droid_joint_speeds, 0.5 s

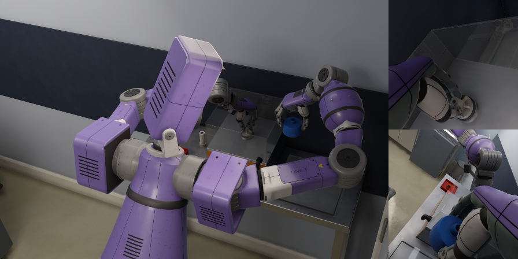R joints 128 64 -81 92 127 -88 -58, 473 -247 309, 0 0 -100, -3 100 0, 52, tips 15 12 124, 24 79 126, 6 79 125, -10 43 56. L joints 106 21 -76 95 55 -70 40, 562 -55 172, 0 0 -100, -83 56 0, 9, tips 14 -35 124, 24 -58 125, 6 -58 125, -10 -43 56. Torso joints 386. Base. Camera -748 -568 1380, 66 37 -65, 43 -90 -7

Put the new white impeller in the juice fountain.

[0.00, 0.00, 0.00, 0.00, 0.00, 0.00, 0.00, 0.61, 0.000, 0.000, 0.000, 0.000, 0.000, 0.000, 0.000, 0.000, 0.000, 0.000, 0.000, 0.000, -0.04, 0.00, -0.02, -0.01, -0.04, 0.03, 0.00, 1.00, 0.000, 0.000, 0.000, 0.000, 0.000, 0.000, 0.000, 0.000, 0.000, 0.000, 0.000, 0.000, 0.000, 0.000, 0.000, 0.000]
